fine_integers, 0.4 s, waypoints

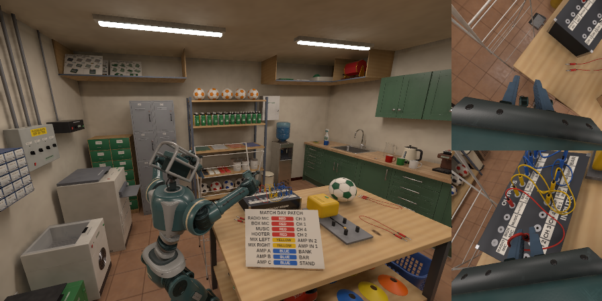R 710 -113 199, 64 3 -76, 3 -100 -2, 12. L 403 205 315, 43 -4 -90, -9 -100 0, 30. Base. Camera -487 -903 862, 71 67 -23, 68 -73 -1
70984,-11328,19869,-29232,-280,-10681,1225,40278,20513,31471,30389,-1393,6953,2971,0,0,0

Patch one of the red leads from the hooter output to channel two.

70978,-11180,18210,-29272,-286,-10579,104,40269,20503,31477,30384,-1393,6953,2971,-2,-3,-1
